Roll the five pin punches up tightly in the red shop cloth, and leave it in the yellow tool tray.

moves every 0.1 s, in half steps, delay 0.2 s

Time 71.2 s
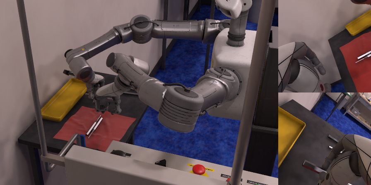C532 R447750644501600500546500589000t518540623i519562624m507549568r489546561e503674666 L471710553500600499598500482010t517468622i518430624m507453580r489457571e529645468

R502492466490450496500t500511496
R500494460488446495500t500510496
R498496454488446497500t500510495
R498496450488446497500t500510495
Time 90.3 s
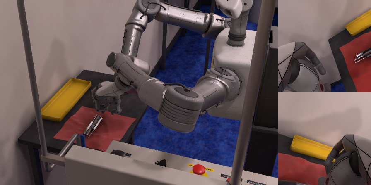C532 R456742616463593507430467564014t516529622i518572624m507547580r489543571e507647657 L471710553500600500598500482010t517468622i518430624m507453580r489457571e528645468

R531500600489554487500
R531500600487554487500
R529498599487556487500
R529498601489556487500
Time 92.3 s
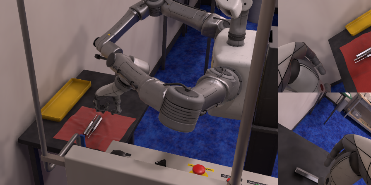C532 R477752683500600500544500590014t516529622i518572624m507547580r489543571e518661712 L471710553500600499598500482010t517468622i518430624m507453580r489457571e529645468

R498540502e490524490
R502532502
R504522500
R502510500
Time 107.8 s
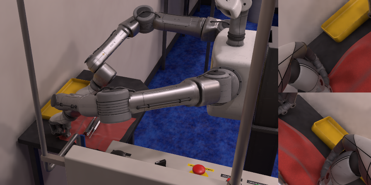C532 R437763627500600500401500510000t519545619i520556619m507547574r489544566e507671688 L419763585500600500590500456000t519455621i520443622m507451568r489454560e482671508

R506500502t500503501 Lt502479489
Rt501505500i500496500 Lt502479489
Lt502479489
Rt501505500i500496500 Lt502479489
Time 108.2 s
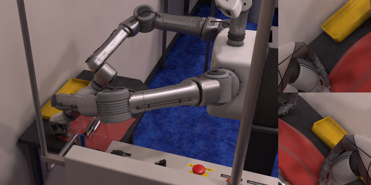C532 R437763627500600500401500510000t519544622i520557623m507547580r489544571e507671689 L419763585500600500590500457000t519455621i520443622m507451568r489454560e482671508

Ri501496499 Lt502479489
Ri501495499 Lt502479489
Rt501509496i501493496m500500499r500500499 Lt502479489
R502502500t502518491i503484490m500500497r500500497 Lt502479489
R502494502t503526485i505477483m500500496 Lt502479489
R502484502t503526486i505477484r500500497 Lt502479489
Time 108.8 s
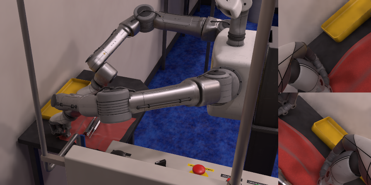C532 R437762627500600500401500510000t519546623i519556624m507547579r489544570e507671689 L419763585500600500590500457000t519455621i520443622m507451568r489454560e482671508

R500480500t501515491i503486490m500500499r500500499 Lt502479489
R496484498t498495498i499504497m500500502r500500502 Lt502479489
R492492502t497481500i498518499r500500503 Lt502479489
R492496504t497481501i498519501m499500502r500500503 Lt502479489
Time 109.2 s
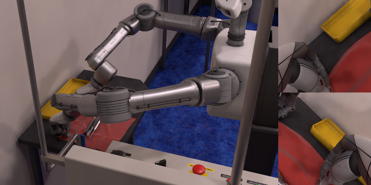C532 R437759627500600500401500510000t519546622i520557623m507547577r489544568e507669689 L419763585500600500590500457000t519455621i520443622m507451568r489454560e482671508

Rt497485501i498514502m499500502 Lt502479489
Lt502479489
R502500500 Lt502479489
Lt502479489
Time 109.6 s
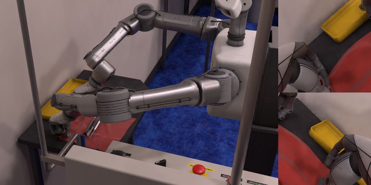C532 R435759627500600500401500510018t516527623i517575624m506547580r489544571e507670688 L419763585500600500590500457000t519455621i520443622m507451568r489454560e482671508

R502502502 Lt502479489
R502502502 Lt502479489
R502504502 Lt502479489
R502506502 Lt502479489
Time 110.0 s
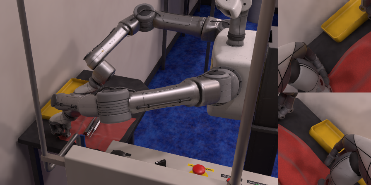C532 R435760627500600500401500510019t516526622i517575624m506547580r489544571e507670688 L419763585500600500590500457000t519455621i520443622m507451568r489454560e482671508

R504508500 Lt502479489
R504508500 Lt502479489
R502506502 Lt502479489
R502504502 Lt502479489
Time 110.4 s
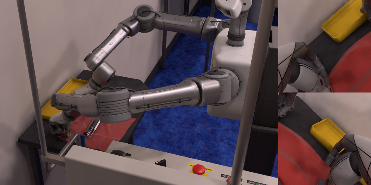C532 R435762627500600500401501510019t516526622i517575624m506547580r489544571e507671688 L419763585500600500590500457000t519455621i520443622m507451568r489454560e482671508

Lt502479489
Rt500502500i500498500 Lt502479489
R504500500t500504499i500497499 Lt502479489
R506500500t501508498i501493498m500500497r500500498 Lt502479489
R508500500t501513497i502487496r500500497 Lt502479489
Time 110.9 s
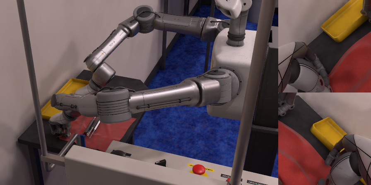C532 R435762627500600500401500510018t516527622i517575623m506547580r489544571e507672688 L419763585500600500590500457000t519455621i520443622m507451568r489454560e482671508

Rt501518494i503483493m501500496r500500497 Lt502479489
R506498502t501516495i503484494m501500497r500500497 Lt502479489
R508498500t500510498i501492498m500500497r500500497 Lt502479489
R508498500t499502501i500498502m500500497r500500497 Lt502479489
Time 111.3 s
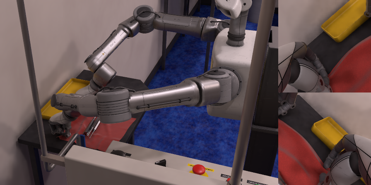C532 R436763627500600500401500510000t519543618i520559618m507546576r489544568e507672688 L419763585500600500590500456000t519455621i520443622m507451568r489454560e482671508

R508498500t499501501i499500502m500500497r500500497 Lt502479489
Rt499500501i499500502m500500497r500501497 Lt502479489
Rt499500501i499501502m500500497r500501497 Lt502479489
Rt499499501m500501498 Lt502479489
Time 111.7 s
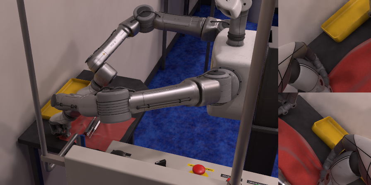C532 R437763627500600500401500510000t519543620i520559620m507547573r489544565e507671688 L419763585500600500590500457000t519455621i520443622m507451568r489454560e482671508

Ri500501501m500501500r500501500 Lt502479489
Ri500501501m500501503r500500502 Lt502479489
Rt500501500i500499500m500500504r500499504 Lt502479489
Rt500508498i501492497r500499503 Lt502479489
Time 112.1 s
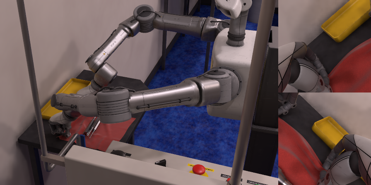C532 R437763627500600500401500510000t518542621i519560622m507547571r489545563e507671688 L419763585500600500590500457000t519455621i520443622m507451568r489454560e482671508

Rt502516493i503485492m499500500r500500501 Lt502479489
Rt502521490i504481488m500501497r500501498 Lt502479489
Rt502521490i504481488m500500497r500501497 Lt502479489
Rt502521490m500500497 Lt502479489
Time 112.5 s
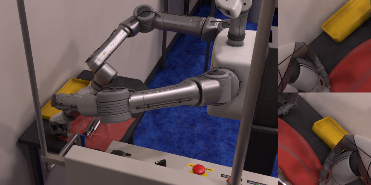C532 R437763627500600500401500510000t519544621i520558622m507548572r489545565e507671688 L419763585500600500590500457000t519455621i520443622m507451568r489454560e482671508

Rt502520490m500501497r500501497 Lt502479489
Rt502520490 Lt502479489
R502498502t502520490 L504498502t502479489
R502492502t502520490 L504492502t502479489
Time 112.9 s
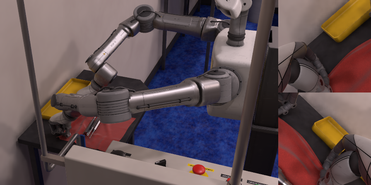C532 R437763627500600500401500510000t519544621i520558622m507549568r489546561e507671688 L419763585500600500590500457000t519455621i520443622m507451568r489454560e482671508

R504486500t502520490 L506484500t502479489
R508482498t502520490 L508474500t502479489
R510482498t502520490 L508472500t502479489
R508488500t502520490 L506480500t502479489
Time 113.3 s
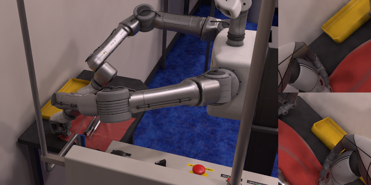C532 R438761627500600500401500510000t519544621i520558622m507549568r489546561e507670689 L419761584500600500590500457000t519455621i520443622m507451568r489454560e482669507

Rt502520490 Lt502479489
Rt502520490 Lt502479489
Rt502520490 Lt502479489
R504498500t502520490 Lt502479489
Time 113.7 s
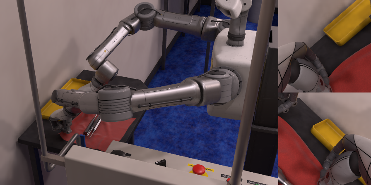C532 R438759626500600500401500510000t519544621i520558622m507549568r489546561e507669689 L420758584500600500590500457000t519455621i520443622m507451568r489454560e483668507

Rt502520490 Lt502479489
Rt502520490 Lt502479489
Rt502520490 Lt502479489
Rt502520490 Lt502479489
Rt502520490 Lt502479489
Rt502520490 Lt502479489
Rt502520490 Lt502479489
Rt502520490 Lt502479489
Rt502520490 Lt502479489
Rt502520490 Lt502479489
Rt502520491 Lt502479489
Rt502520491 Lt502479489
Rt502520490 Lt502479489
Rt502521490 Lt502479489
Rt502521490 Lt502479489
Rt502521490 Lt502479489
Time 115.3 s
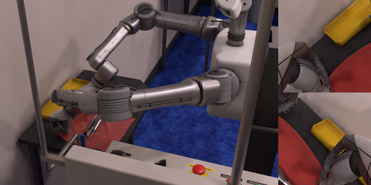C532 R438759626500600500401500510000t519544621i520558622m507549568r489546561e507669689 L420758584500600500590500457000t519455621i520443622m507451568r489454560e483668507

Rt502521490 Lt502479489
Rt502521490 Lt502479489
Rt502521490 Lt502479489
Rt502521490 Lt502479489
Rt502521489i504480488 Lt502479489
Rt502521489 Lt502479489
Rt502521489 Lt502479489
Rt502521489 Lt502479489
Rt502521489 Lt502479489
Rt502521489 Lt502479489
Rt502521489 Lt502479489
Rt502521490 Lt502479489
Rt502521490 Lt502479489
Rt502521489 Lt502479489
Rt502522489 Lt502479489
Rt502522489 Lt502479489
Rt502522489 Lt502479489
Rt502522489 Lt502479489
Rt502522489 Lt502479489
Rt502522489 Lt502479489
Rt502522489 Lt502479489
Rt502522489 Lt502479489
Rt502522489 Lt502479489
Rt502522489 Lt502479489
Rt502522489 Lt502479489
Rt502522489 Lt502479489
Rt502522489 Lt502479489
Rt502522489 Lt502479489
Rt502522489 Lt502479489
Rt502522489 Lt502479489
Rt502522489 Lt502479489
Rt502522489 Lt502479489
Rt502522489 Lt502479489
Rt502522489 Lt502479489
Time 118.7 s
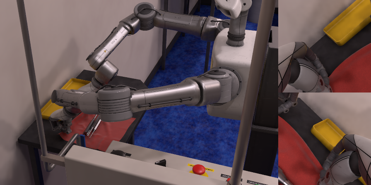C532 R439759626500600500401500510000t519544621i520558622m507549568r489546561e507669689 L420758584500600500590500457000t519455621i520443622m507451568r489454560e483668507

R506490500t502522489 L512484499t502479489
R512480499t502522489 L524468495t502479489
R524470495500500502500t502522489 L538460492500500502500t502479489
R534466494t502522489 L555462487502500504500t502479489
R538468492500500504500t502522489 L563468483502500504500t502479489
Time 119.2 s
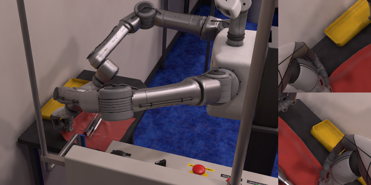C532 R441756626500600500401500510000t519544622i520558622m507549568r489546561e508666690 L424753583499600500590500457000t519455621i520443622m507451568r489454560e485664503

R545476490500500506500t502522489 L567478483502500504500t502479489
R547484490502500506500t502522489 L569490483502500504500t502479489
R549492490502500506500t502522489 L571498481502500504500t502479489
R547504490502500506500t502522489 L569512481502500504500t502479489e521502471
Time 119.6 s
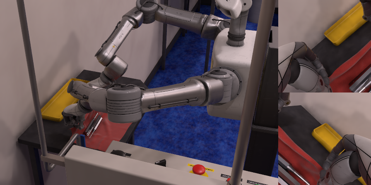C532 R448751624496600500401496510000t519544622i520557622m507549568r489546561e509661691 L436749580496600502590505457000t519455621i520443622m507451568r489454560e490661496

R543514490502500504500t502522489 L565524483502500504500t502479489e515508479
R534522492500500502500t502522489 L553536488t503478488i504518489
R526524495500500502500t502522489 L538544492t503478488
R516522497t502522489 L524542497t503478488
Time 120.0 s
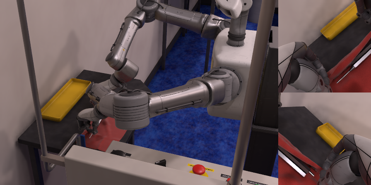C532 R458753621492600501401492510000t519544622i520557622m507549568r489546561e509660690 L451753575492600504590509457000t519456622i520444621m507451568r489454560e496662488

R510516498t502522489 L514532499t503478488i504518489
R506508500t502522489 L508518500t503478488
Rt502522489r500501499 Lt503478488
Rt502518491i503485491m500500501r500500501 Lt502482491i503514492m500501501r500500501
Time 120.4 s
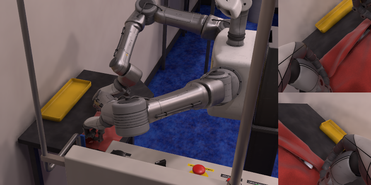C532 R460757620491600501401491510000t519544622i520558622m507549568r489546561e508663690 L454761574492600504590508457000t519456622i520444621m507451568r489454560e495667488

Rt500505497i501496497m500501504r500498505 Lt500495497i501503498m500501505r500501505
Rt499493500i499507501m500499509r500496508 Lt499507500i499491502m500501507r500501506
Rt498490501i498510502m500497508r500498508 Lt498511500i498488502m500501510r500503508
Rt498489501i498511503m500498507r500499506 Lt498512501i498488503r500502507
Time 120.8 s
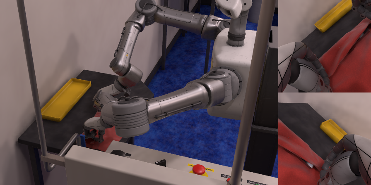C532 R460757620491600501401491510000t519543621i520558621m507549571r489545564e508663689 L454761574493600503590508457000t519456622i520443621m507452571r489455563e495667488

Rt499494501i499506502 Lt499506501i499495501m500501504
Rt500498500i500501500 Lm500500502
Rm499501501
hold
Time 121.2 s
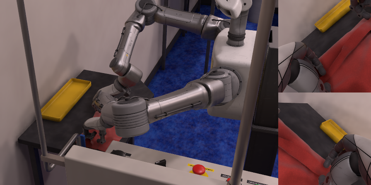C532 R460757620491600501401491510009t517533622i518569624m507547579r489543571e508663689 L454761574493600503590508457009t517467622i518432624m507453579r489457571e495667488

Rm500500501
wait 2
R506482500 L504484500
R512464499t500498500i500502500 L506468500t500501500i500499500
R536460492500500498500t499495500i499505500 L516452499t499505500i499495500
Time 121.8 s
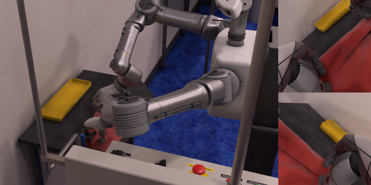C532 R460756620491600501401491510008t517533622i518568624m507547580r489543571e508662690 L454760574493600503590508457009t517467623i518432624m507453580r489457571e495666488

R565468483t499493500i499507500 L526448495t499507500i499493500
R581482478500500496500 L546462492498500498500
R585494476 L559482489498500496500
R575502478500500496500 L557500489498500496500
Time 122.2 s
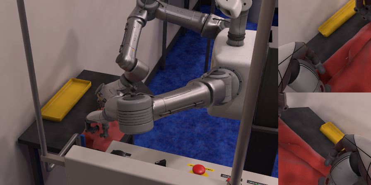C532 R472750617493600500401493510018t516527622i517575624m507547580r489543571e509656689 L460751573493600503590508457018t516473623i517425624m507453580r489457571e500661484

R563510481 L549510490498500496500
R547516488 L536514494e500502500
R532520494500500498500 L524516497
L512510501
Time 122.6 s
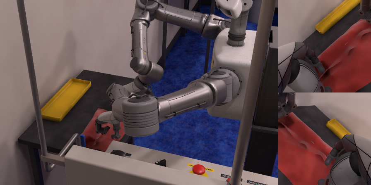C532 R485751613494600500401494510019t516526622i517575624m507547580r489543571e508657684 L470752571495600502590506457019t516474623i517424624m507453580r489457571e502661482

R506504500
hold
hold
R506512500 L502512500
R508526500 L502528500
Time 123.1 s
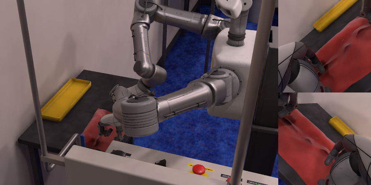C532 R487753612495600500401495510019t516526622i517575624m507547580r489543571e507659683 L471754570495600502590505457019t516474623i517424624m507453580r489457571e502662482

R506532500 L502532500
R502528502 L502528502
R502522502 L502520502
R504516502 L502514500
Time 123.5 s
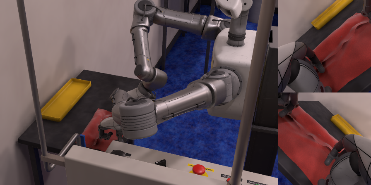C532 R488759612495600500401495510019t516526622i517575624m507547580r489543571e506664682 L471759570495600502590505457019t516474623i517424624m507453580r489457571e500666483

R504510500 L504510500
R502504500 L504506502
L502504502t500501500
Rt500502500i500498500 Lt500500501i500501499
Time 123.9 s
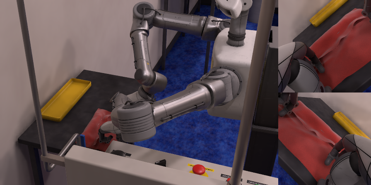C532 R488762612495600500401495510019t516526622i517575624m507547580r489543571e505666681 L471763570495600502590505457019t516473622i517424624m507453580r489457571e499667483

R500500502t500503500i500497499 L500502502t500497500i500504499m500500499r500500499
R498500502t500501500i500499500 L498502502t500499501i500502500m499500500r500499500
R496500502t500501500i500499500 L498502504r500499500
R496500502t500506499i501494498m500500498r500501498 L498502504t500495499i501505498m500500499r500500499
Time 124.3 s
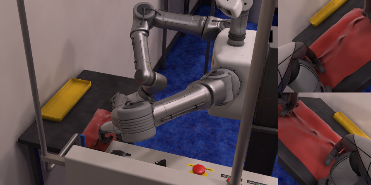C532 R488762612495600500401495510016t516528622i517573623m507547580r489543571e505666681 L471763570495600502590505457016t516472621i517427623m507453580r489457571e499668484

R496500502t500501500i500499500m499500500r500501500 L498502504t500500501i500501500m500500501r500501500
Rt500503501i500497501m500500501 L498502502t500497501i500504500m500500501
R498498502t500500501i500500501m500500501r500500501 L498500502t500501501i500500501r500500501
R498498502t500507499i501493498m500500498r500500498 L498500502t501491498i502510496m500500498r500499498
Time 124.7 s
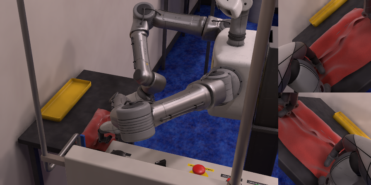C532 R486763612495600500401495510012t517531621i518571623m507547579r489544570e506666682 L470763571495600502590505457012t517469621i518429623m507453580r489457571e498668484

R498500500t500501500i500498500m500501500r500499500 L498500504t501482495i503518492m500500496r500500497
R498500500t500504501i500496501 L498500504t502478492i504521489r500500497
Rt500504499i500497499m500500501r500500501 Lt501482494i503516493m500500497r500500497
Rt501513496i502487494m500500497r500501498 Lt500488497i501510497m500500497r500500497
